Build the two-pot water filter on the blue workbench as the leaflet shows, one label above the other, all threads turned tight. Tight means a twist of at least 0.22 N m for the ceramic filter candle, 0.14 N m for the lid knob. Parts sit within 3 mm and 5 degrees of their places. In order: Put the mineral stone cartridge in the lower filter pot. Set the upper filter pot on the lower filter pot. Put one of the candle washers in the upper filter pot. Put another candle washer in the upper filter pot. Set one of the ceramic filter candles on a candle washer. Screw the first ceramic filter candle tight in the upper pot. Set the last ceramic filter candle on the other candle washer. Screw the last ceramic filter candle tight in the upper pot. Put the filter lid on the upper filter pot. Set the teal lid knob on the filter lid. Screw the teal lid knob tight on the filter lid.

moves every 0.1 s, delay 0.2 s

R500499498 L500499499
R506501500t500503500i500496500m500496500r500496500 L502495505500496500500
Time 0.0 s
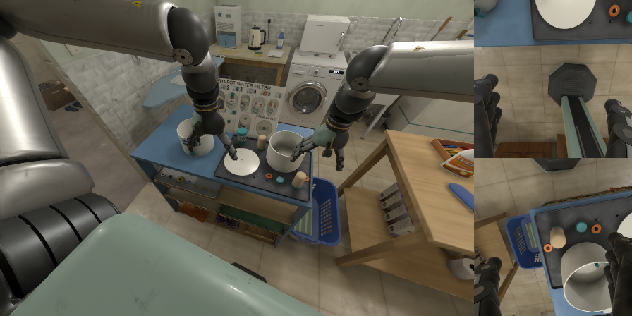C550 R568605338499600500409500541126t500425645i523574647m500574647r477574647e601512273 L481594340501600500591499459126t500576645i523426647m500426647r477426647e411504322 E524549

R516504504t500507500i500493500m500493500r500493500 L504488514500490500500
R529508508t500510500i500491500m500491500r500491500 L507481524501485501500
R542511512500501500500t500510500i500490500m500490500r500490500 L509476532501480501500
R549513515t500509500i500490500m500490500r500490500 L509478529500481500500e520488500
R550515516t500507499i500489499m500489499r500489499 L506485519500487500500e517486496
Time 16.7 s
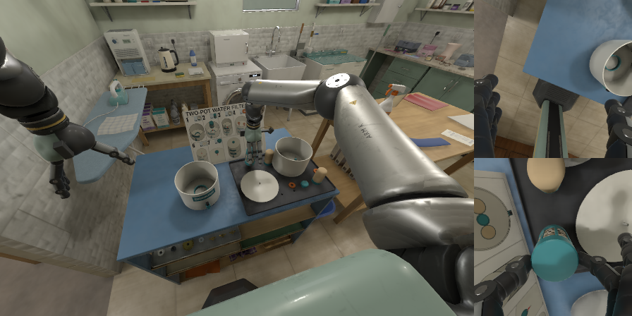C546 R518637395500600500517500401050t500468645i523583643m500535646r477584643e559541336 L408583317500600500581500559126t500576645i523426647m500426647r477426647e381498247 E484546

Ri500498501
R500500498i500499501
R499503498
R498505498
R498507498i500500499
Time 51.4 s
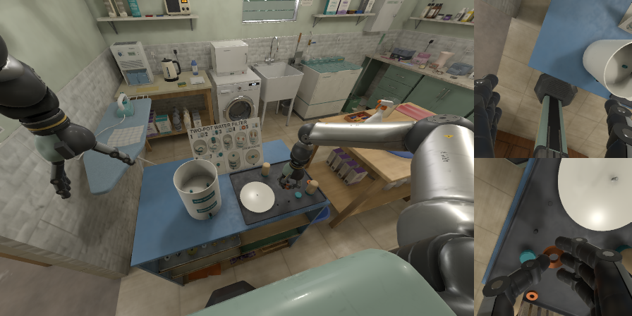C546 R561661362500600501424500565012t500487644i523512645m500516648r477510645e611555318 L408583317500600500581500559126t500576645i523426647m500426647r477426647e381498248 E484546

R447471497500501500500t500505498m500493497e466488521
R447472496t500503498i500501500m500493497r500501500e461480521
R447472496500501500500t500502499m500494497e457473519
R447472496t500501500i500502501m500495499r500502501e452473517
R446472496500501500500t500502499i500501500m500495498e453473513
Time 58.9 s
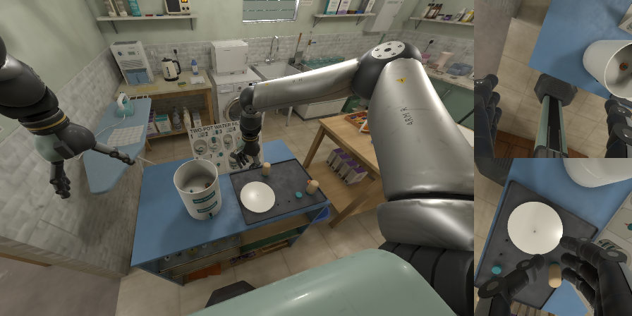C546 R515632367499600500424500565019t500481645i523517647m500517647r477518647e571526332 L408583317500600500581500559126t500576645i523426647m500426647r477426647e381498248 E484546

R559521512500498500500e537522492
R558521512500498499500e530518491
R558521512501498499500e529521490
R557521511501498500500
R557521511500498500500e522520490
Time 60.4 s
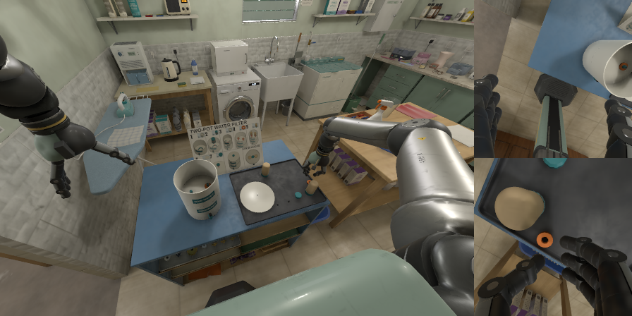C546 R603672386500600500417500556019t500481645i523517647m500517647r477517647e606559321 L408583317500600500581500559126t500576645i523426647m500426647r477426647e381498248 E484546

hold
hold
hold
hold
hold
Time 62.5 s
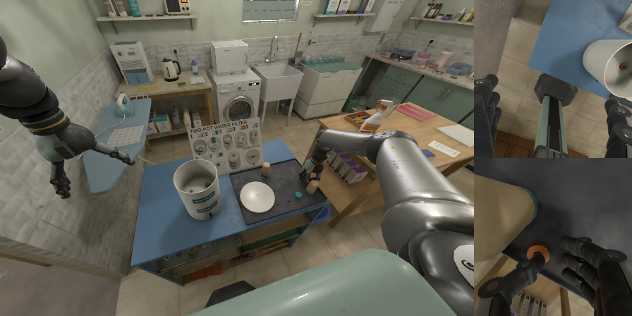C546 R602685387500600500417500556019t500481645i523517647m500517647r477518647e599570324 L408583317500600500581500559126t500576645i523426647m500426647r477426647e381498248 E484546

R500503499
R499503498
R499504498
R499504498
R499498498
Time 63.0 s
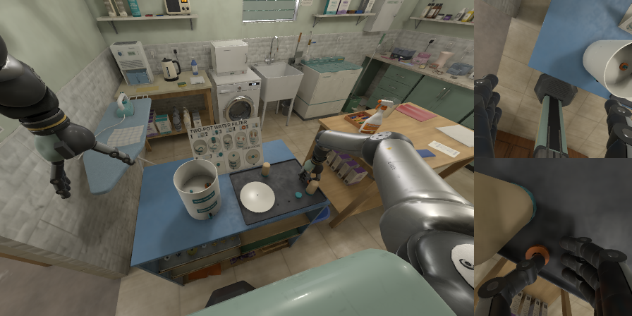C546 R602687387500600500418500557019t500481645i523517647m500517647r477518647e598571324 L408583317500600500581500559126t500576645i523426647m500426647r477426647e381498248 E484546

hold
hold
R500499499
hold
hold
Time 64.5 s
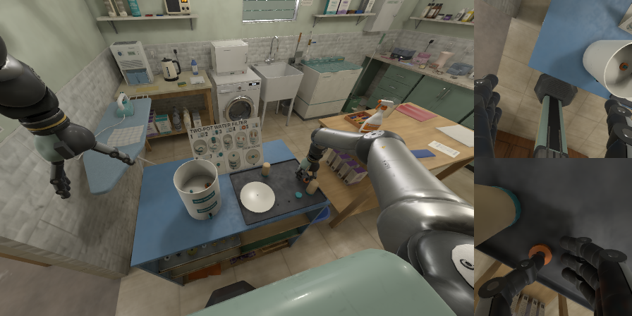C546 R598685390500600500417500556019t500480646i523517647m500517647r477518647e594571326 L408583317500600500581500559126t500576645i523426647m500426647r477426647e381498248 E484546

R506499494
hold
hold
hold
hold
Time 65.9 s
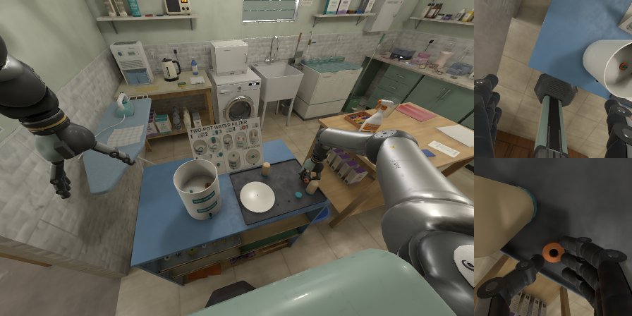C546 R601684387500600500417500556019t500480645i523517647m500517647r477518647e599569324 L408583317500600500581500559126t500576645i523426647m500426647r477426647e381498248 E484546

R499504498
R499504498
R499503498
R500498498
Rm500502501
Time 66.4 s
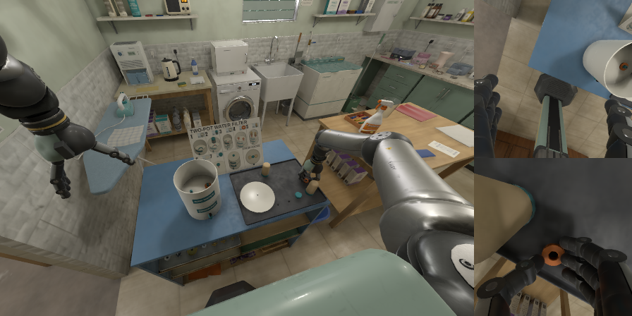C546 R601686388500600500417500556019t500480645i523517647m500517646r477518647e597571324 L408583317500600500581500559126t500576645i523426647m500426647r477426647e381498248 E484546

hold
hold
hold
hold
hold
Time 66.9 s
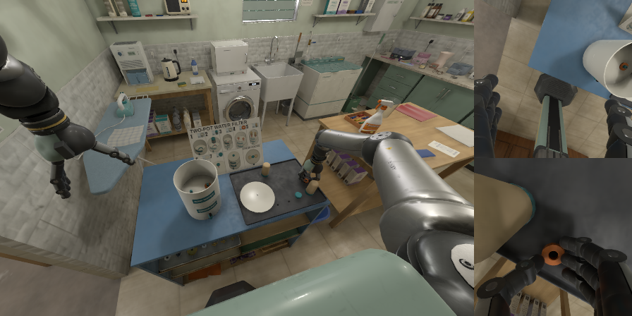C546 R601686387500600500417500556019t500480645i523517647m500517647r477518647e598571324 L408583317500600500581500559126t500576645i523426647m500426647r477426647e381498248 E484546

Rt500502500i500497500m500497500r500497500
Rt500504500i500495500m500495500r500495500
Rt500504500i500496500
Rt500501500i500499500m500499500r500499500
Rt500508497i500496498m500496498r500496498
Rt500514494i500493497m500493497r500492497
R499498498t500514494i500492497m500492497r500492497
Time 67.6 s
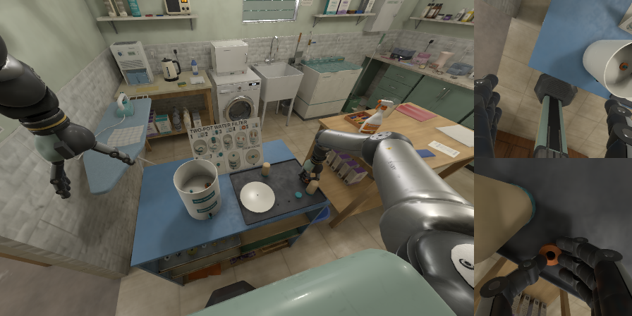C546 R601686387500600500417500556012t500484645i523513647m500513647r477513647e598571324 L408583317500600500581500559126t500576645i523426647m500426647r477426647e381498248 E484546

R499495498501500500500t500495502i500503501m500503501r500503501
R500492499t500492504
R500488498m500504502
R499484498500498500500i500502501r500502501
R498477498500493500500
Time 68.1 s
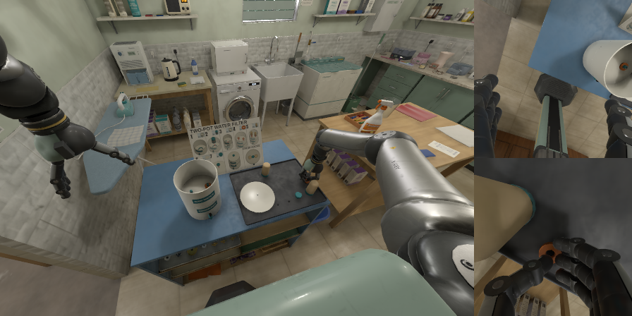C546 R601684387500600501417500556005t500489643i523511645m500511645r477511645e599570324 L408583317500600500581500559126t500576645i523426647m500426647r477426647e381498248 E484546

R491471496500486500500
R475466492500479500500
R460465487499474500500
R449469485499472500500
R443472484500472500500e493480505 Le501500502
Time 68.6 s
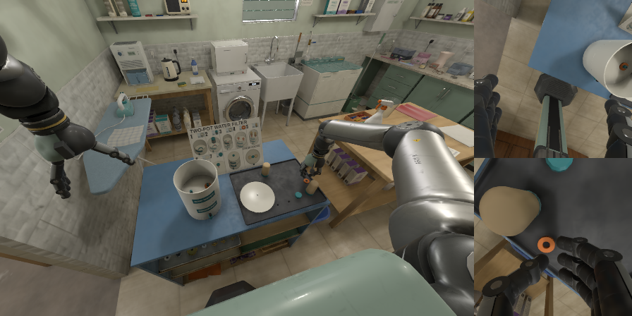C546 R596671386500600501407499538010t500486644i523513646m500513647r477513646e605560321 L408583317500600500581500559126t500576645i523426647m500426647r477426647e381498248 E484546

R442474484500473500500e488482507
R442474483499472500500e484482510
R443475483499472500500
R443475484499473500500
R442474484500473500500
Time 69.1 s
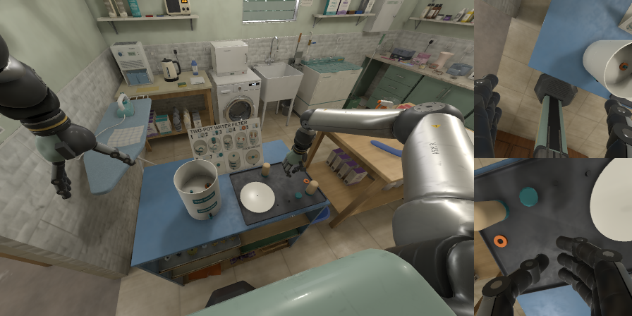C546 R567656378500600501401500485010t500486644i523513646m500513647r477513646e603549323 L408584318500600500581500559126t500576645i523426647m500426647r477426647e381498248 E484546

R444474484500473500500
R444474484500473500500e467483513
R443475484499473500500e462482513
R444475484499473500500e461483511
R444475484500473500500e459483509
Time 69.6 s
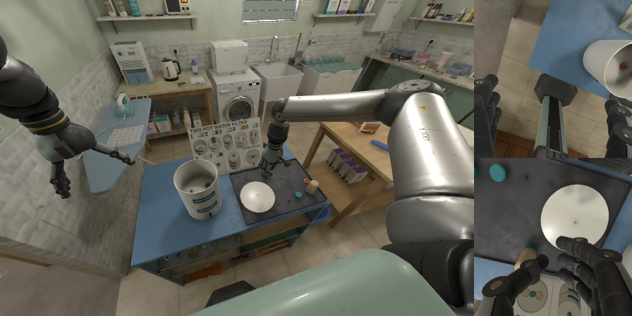C546 R535642370500600501422501437010t500486644i523513646m500513647r477513646e590540329 L408583317500600500581500559126t500576645i523426647m500426647r477426647e381498248 E484546

R444474484500472500500
R444474484500473500500
R443474484500473500500
R444474484500473500500
R444474484500473500500e449482494
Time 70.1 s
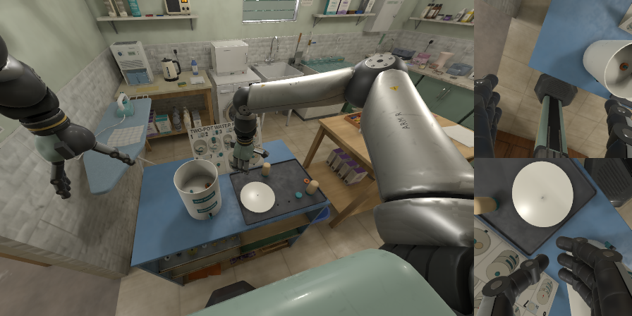C546 R504629361500600501464501407010t500486644i523513646m500513647r477513646e568531333 L408583317500600500581500559126t500576645i523426647m500426647r477426647e381498248 E484546

R444475484500472500500e447482490
R444474484500472500500e446484487
R445475484500473500500e447486483
R444476484500472501500
R449486486500470500500
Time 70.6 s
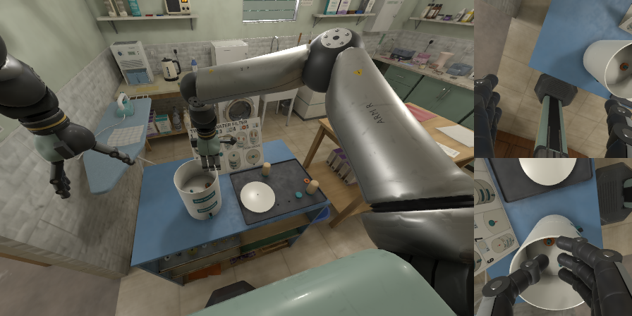C546 R473615353501600501516501401010t500486644i523513646m500513647r477513646e541521330 L408583317500600500581500559126t500576645i523426647m500426647r477426647e382498248 E484546

R462509489500469500500
R477525493500472500500
R492525497500481501500
R501517500500491501500
R503507500500497501500
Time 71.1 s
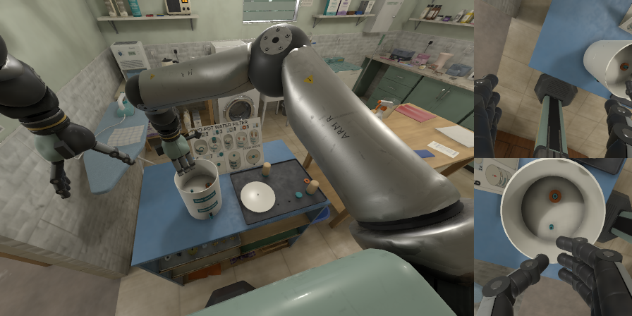C546 R449614347501600500566500425010t500486644i523513646m500513647r477513646e517520321 L409583318500600500581500559126t500576645i523426647m500426647r477426647e382498248 E484546

R502501498
hold
hold
hold
R502500500500500500500
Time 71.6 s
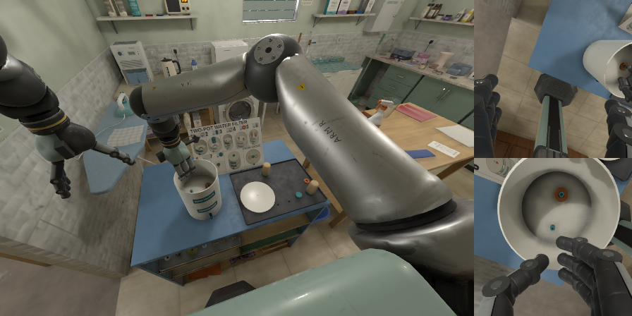C546 R448619346500600500572500431010t500486644i523513646m500513647r477513646e516522321 L408583317500600500581500559126t500576645i523426647m500426647r477426647e382498248 E484546

R504500501
hold
R503499500
hold
hold
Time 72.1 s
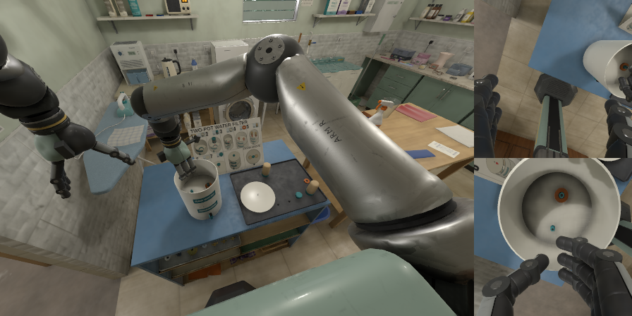C546 R449619347500600500572500431010t500486644i523513646m500513647r477513646e517522321 L409583317500600500581500559126t500576645i523426647m500426647r477426647e382498248 E484546

hold
R503488499500506500500t500496500i500504500m500504500r500504500
R508477500500514500500t500495500i500505500r500505500
R526482505500524500500m500504500
R545495509500531500500
R558507512500533500500e550505521
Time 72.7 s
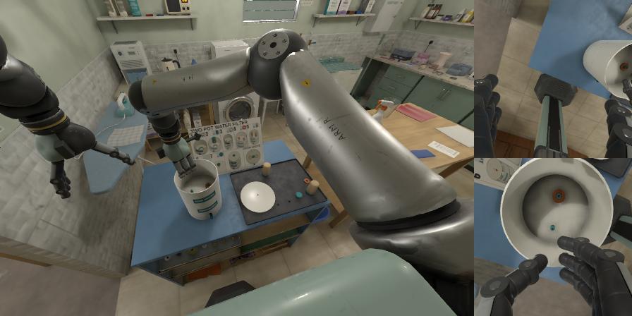C546 R450614347500600500565500424015t500483644i523515646m500516647r477515646e519520321 L409583317500600500581500559126t500576645i523426647m500426647r477426647e382498248 E484546

R562514514500531500500e552509519
R560517513500530500500e551512515
R559517512500530500500e550513511
R559516512500530500500e551513507
R560517513499530500500
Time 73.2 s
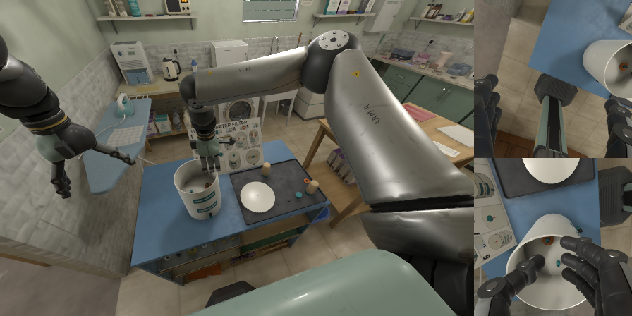C546 R478618354500600501511501401019t500481644i523518646m500518647r477518646e546523331 L408583317500600500581500559126t500576645i523426647m500426647r477426647e381498248 E484546

R560518513499530500500
R560517513500530500500
R560517513500530500500
R559517513500529500500e540513492
R559517513500530500500e537512490
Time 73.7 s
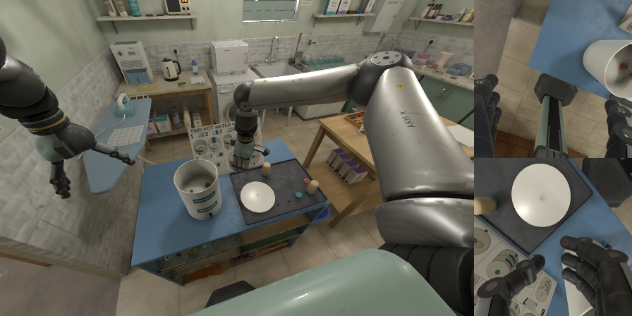C546 R511628362500600500454500411019t500481644i523518646m500518647r477518646e575531332 L408583317500600500581500559126t500576645i523426647m500426647r477426647e381498248 E484546

R559517513501531499500e537514488
R559517512501530499500e532516488
R560517513500530500500e529513487
R559516513500530500500
R558516513501529500500
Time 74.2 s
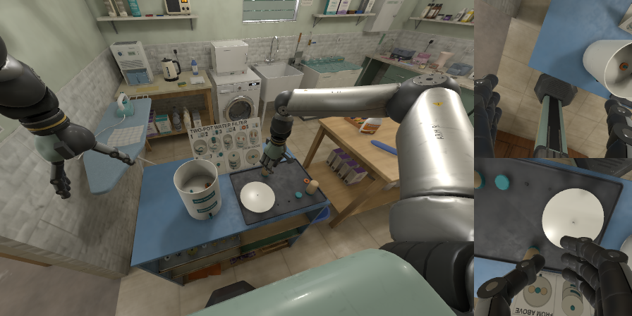C546 R543638370500600500413500451019t500481644i523518646m500518647r477518646e596539326 L408583317500600500581500559126t500576645i523426647m500426647r477426647e381498248 E484546

R558517513501530500500
R559517513500530499500
R558516513500530499500
R558518513501531500500e505510496
R552526512501532500500e501516501
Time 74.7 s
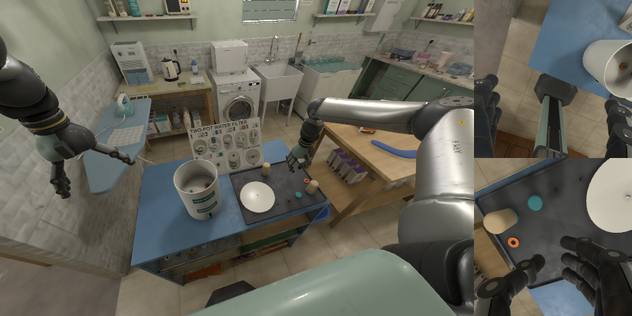C546 R576648378500600500400500506019t500481644i523518646m500518647r477518646e609547319 L408583317500600500581500559126t500576645i523426647m500426647r477426647e381498248 E484546

R545534510501534499500e494522506
R530543506500532499500
R513543503501527500500
R504535499501519499500
R500520499501511499500
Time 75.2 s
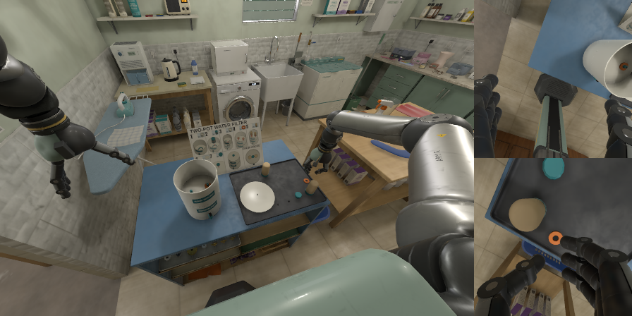C546 R602665385500600499422500563019t500481644i523518646m500518647r477518646e608557319 L408583318500600500581500559126t500576645i523426647m500426647r477426647e381498248 E484546

R498508499
hold
hold
hold
hold
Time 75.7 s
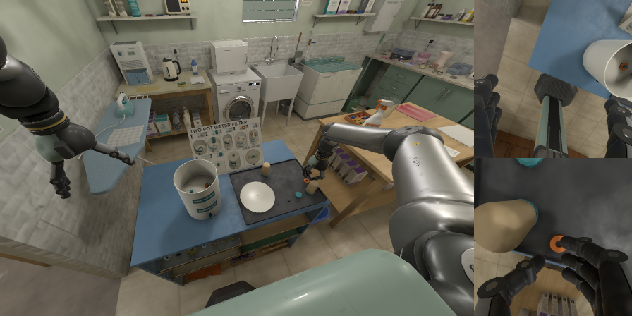C546 R603676385500600500436500577019t500481644i523518646m500518647r477518646e606564321 L408583317500600500581500559126t500576645i523426647m500426647r477426647e381498248 E484546

hold
R498498498
R497498498
R497498498
hold
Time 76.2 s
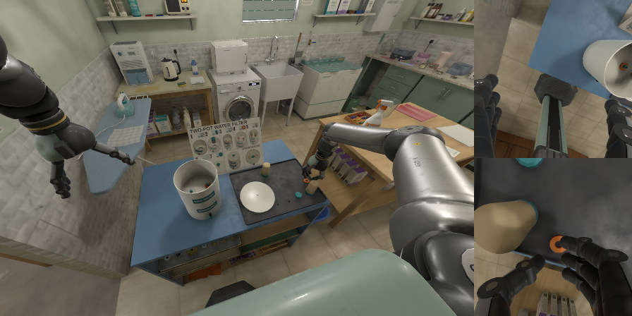C546 R603676385500600500436500577019t500481644i523518646m500518647r477518646e606564320 L408583317500600500581500559126t500576645i523426647m500426647r477426647e381498248 E484546

hold
R500500499
R499508503
R498516506
R498518505
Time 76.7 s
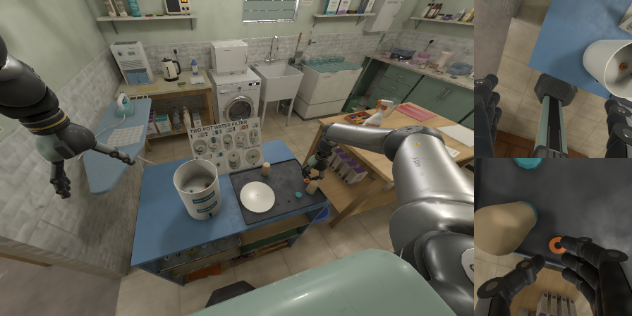C546 R603676385500600500436500577019t500481644i523518646m500518647r477518646e606564321 L408583317500600500581500559126t500576645i523426647m500426647r477426647e381498248 E484546

R499515501
R499509499
hold
hold
R500498498
